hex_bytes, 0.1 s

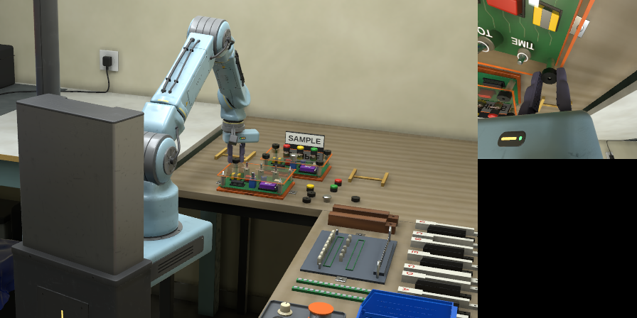R 6 712 2299, 0 100 0, -97 0 -24, 23. Base. Camera 775, 1 30 96, 100 -4 0

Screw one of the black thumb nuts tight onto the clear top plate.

7E97F78007FE801A8CFE9800800800
